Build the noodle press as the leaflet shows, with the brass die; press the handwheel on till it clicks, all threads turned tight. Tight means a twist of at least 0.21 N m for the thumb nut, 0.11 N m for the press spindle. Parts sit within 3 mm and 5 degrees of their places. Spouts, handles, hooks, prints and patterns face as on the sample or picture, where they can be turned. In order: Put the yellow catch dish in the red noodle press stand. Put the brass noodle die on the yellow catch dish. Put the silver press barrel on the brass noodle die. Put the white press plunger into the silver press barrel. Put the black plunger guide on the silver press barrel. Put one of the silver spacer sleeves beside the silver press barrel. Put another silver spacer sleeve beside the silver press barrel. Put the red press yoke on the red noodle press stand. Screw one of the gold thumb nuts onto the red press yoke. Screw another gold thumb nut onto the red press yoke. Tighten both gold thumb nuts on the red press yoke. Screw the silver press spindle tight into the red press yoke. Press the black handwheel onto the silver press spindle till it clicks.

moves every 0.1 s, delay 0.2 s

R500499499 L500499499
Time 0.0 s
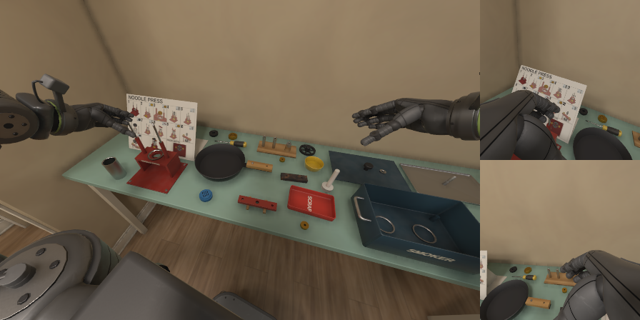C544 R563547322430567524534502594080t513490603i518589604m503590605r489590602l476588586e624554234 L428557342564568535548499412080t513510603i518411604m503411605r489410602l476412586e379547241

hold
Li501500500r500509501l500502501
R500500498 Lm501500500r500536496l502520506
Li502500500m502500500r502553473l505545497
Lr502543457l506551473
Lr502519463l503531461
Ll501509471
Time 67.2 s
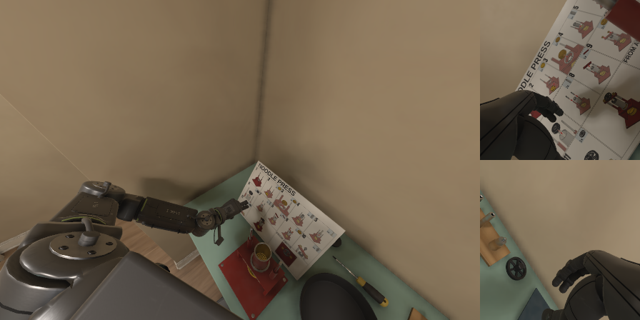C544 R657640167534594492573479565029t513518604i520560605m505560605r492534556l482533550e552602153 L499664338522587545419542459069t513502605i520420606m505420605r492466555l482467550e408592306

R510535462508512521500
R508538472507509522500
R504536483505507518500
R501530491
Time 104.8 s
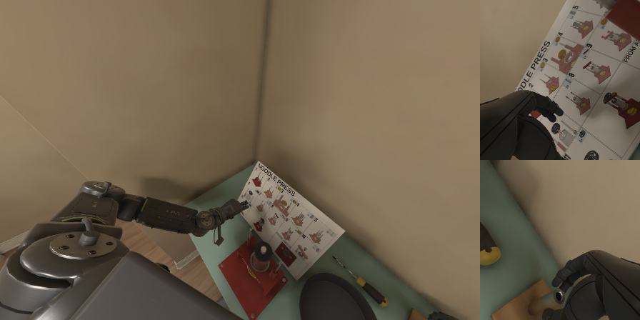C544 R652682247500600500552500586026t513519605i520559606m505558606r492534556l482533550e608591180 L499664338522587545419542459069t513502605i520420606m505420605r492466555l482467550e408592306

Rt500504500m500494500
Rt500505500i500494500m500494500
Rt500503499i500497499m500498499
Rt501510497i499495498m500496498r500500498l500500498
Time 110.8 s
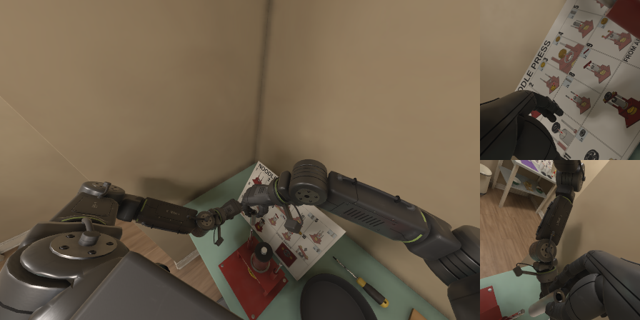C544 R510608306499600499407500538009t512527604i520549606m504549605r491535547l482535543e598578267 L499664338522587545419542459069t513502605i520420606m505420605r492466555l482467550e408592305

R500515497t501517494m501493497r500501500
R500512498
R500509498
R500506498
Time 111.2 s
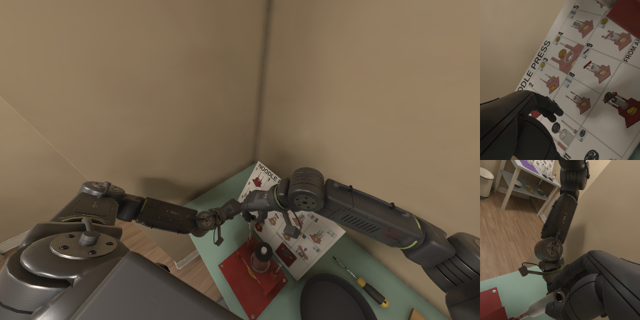C544 R509613304498600497407499537009t512527604i520549606m505550605r491535547l482535543e598582266 L499664338522587545419542459069t513502605i520420606m505420605r492466555l482467550e408592305

hold
hold
hold
hold
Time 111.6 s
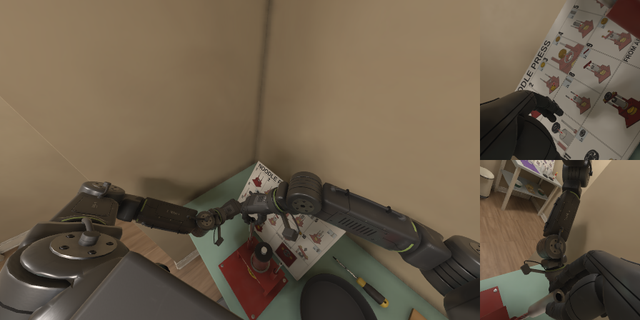C544 R509616304497600497407499537010t512527604i520549606m506550605r491536547l482535543e598583265 L499664338522587545419542459069t513502605i520420606m505420605r492466555l482467550e408592305

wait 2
R502499498
hold
R502499498
hold
R501499498
hold
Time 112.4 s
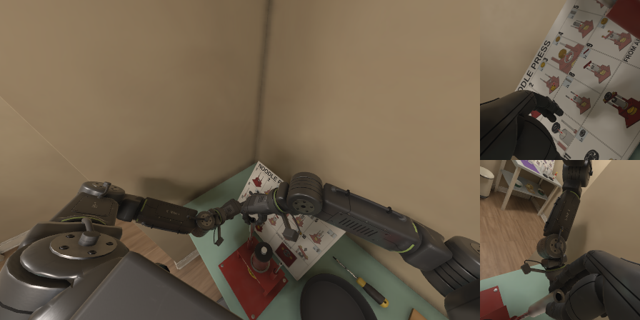C544 R509616304497600497407499537010t512527604i520549606m506550605r491536547l482535543e598583265 L499664338522587545419542459069t513502605i520420606m505420605r492466555l482467550e408592305

hold
R501504498
R501510498t503517494
R501520498
R501528498
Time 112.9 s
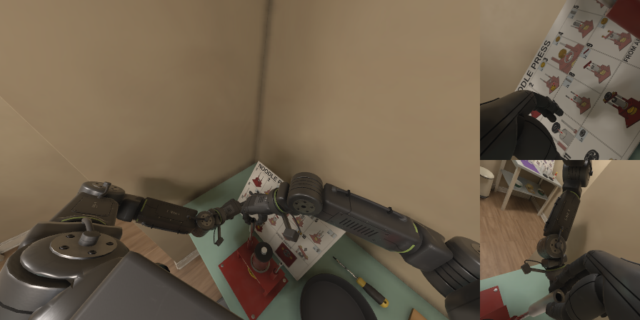C544 R510616304497600497407499537010t512527604i520549606m506550605r491536547l482535543e598583265 L499664338522587545419542459069t513502605i520420606m505420605r492466555l482467550e408592305

R500533498
R500535498
R501535498
R501533498
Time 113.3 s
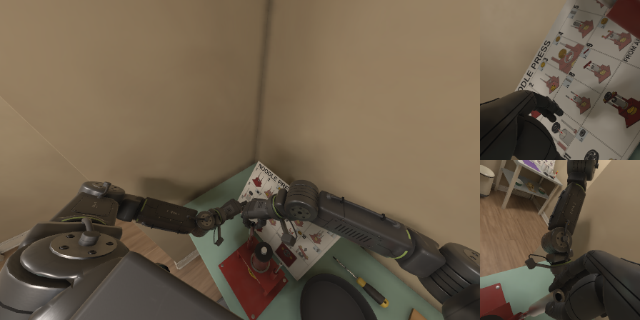C544 R510624304497600497407499537010t513527604i520549606m506550605r491536547l482535543e598588263 L499664338522587545419542459069t513502605i520420606m505420605r492466555l482467550e408592305

R501526498
R501518498
R501510498
hold
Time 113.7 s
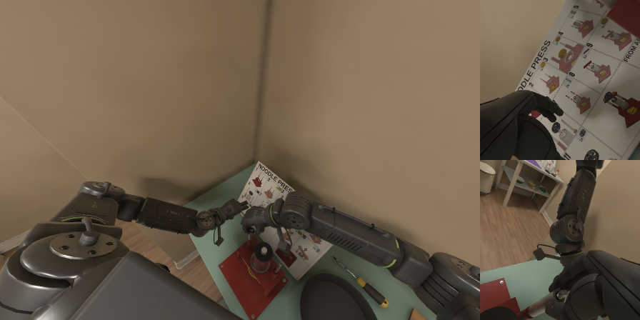C544 R510635304497600497407499537010t513527604i520549606m506550606r491536547l482535543e597593260 L499664338522587545419542459069t513502605i520420606m505420605r492466555l482467550e408592305

R501501498
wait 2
Rt501508497i499495498m499496498
Rt500499500i500499500m500499500
Ri500501500m500501500
Rt500498500i500501500m501502500
Rt500498500i499502500m500502500
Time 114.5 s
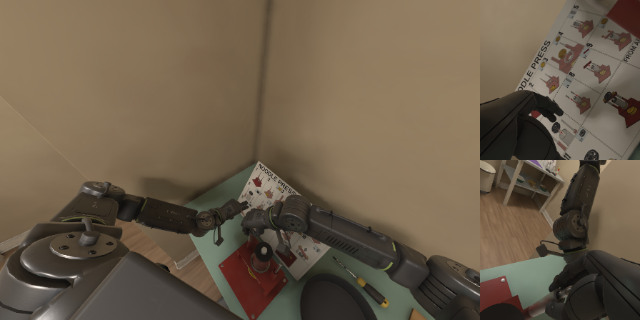C544 R510638304497600497407499537012t512526604i520550606m506551606r491536547l482535543e596594259 L499664338522587545419542459069t513502605i520420606m505420605r492466555l482467550e408592305

Rt500497500i499503500m500502500
Rt500493500i500510499m500508499r500500502l500499503
Rt500495500i500509499r500499503
Ri500506500m500505500r500497504l500499505
Ri500501500r500499505
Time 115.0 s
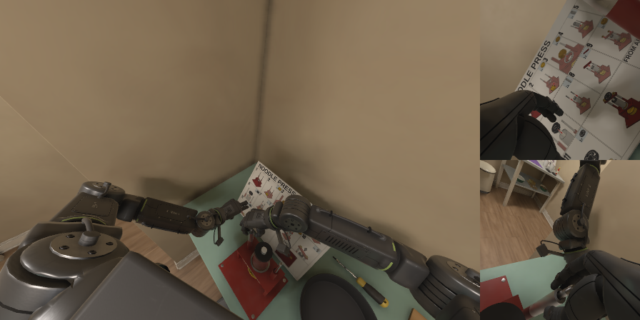C544 R510638304497600497407499537024t512521604i520557606m506558605r491536548l482534544e596594259 L499664338522587545419542459069t513502605i520420606m505420605r492466555l482467550e408592305

Rm499500500r500500503
Rr500501503l500500501
R500496499r500500502l500500501
R500490499
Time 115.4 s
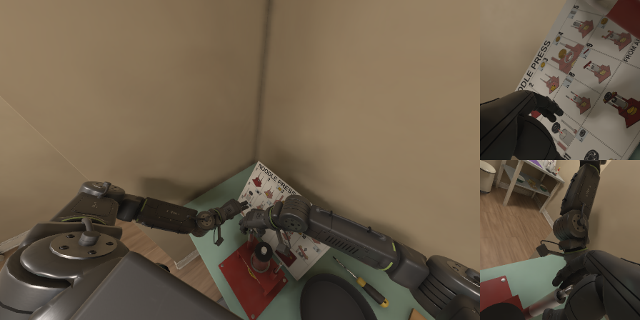C544 R510638304497600497407499537029t512519604i520560605m505561605r492534553l482534548e596594259 L499664338522587545419542459069t513502605i520420606m505420605r492466555l482467550e408592305

R500478499l501500501
R500464498
R505454499503502501500r500500501
R513450502509504502500l500499501
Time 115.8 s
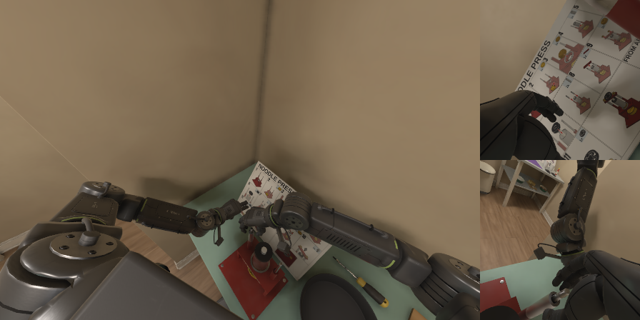C544 R510634304497600497407499537029t512519604i520560605m505560605r492534555l482534549e596593260 L499664338522587545419542459069t513502605i520420606m505420605r492466555l482467550e408592305

R527458503515506504500e528482482
R544472503519507505500
R558488500520508506500
R566502495519508506500
